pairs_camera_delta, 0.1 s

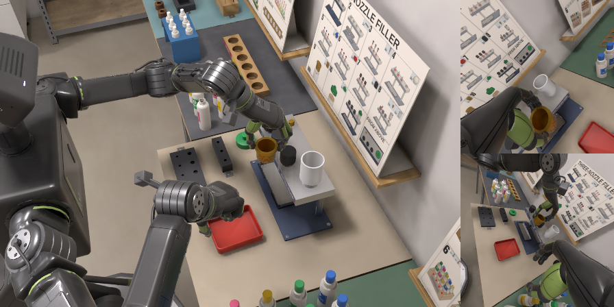R -28 137 1007, 4 68 74, 56 -63 54, 45, tips 15 17 124, 24 77 125, 7 77 125, -10 40 65, -21 39 59. L 90 -22 1199, 3 67 74, -100 2 2, 49, tips 15 -13 124, 24 -76 126, 6 -76 125, -10 -42 57, -22 -41 51. Base. Camera 1151, -5 -67 -74

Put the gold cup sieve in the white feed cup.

R: position x=+0 y=+0 z=+0 rotation rx=+0.0 ry=+0.0 rz=-0.1 grip=+1 thumb thumb_x=+0 thumb_y=+0 thumb_z=+0 index index_x=+0 index_y=+0 index_z=+0 middle middle_x=+0 middle_y=+1 middle_z=+0 ring ring_x=+0 ring_y=+0 ring_z=+0 little little_x=+0 little_y=+0 little_z=+0 | L: position x=+40 y=-18 z=-41 rotation rx=+0.0 ry=+0.3 rz=-0.3 grip=-15 thumb thumb_x=+1 thumb_y=-19 thumb_z=-3 index index_x=-1 index_y=+10 index_z=-2 middle middle_x=+0 middle_y=+9 middle_z=-3 ring ring_x=+0 ring_y=-1 ring_z=-1 little little_x=+1 little_y=+1 little_z=+0
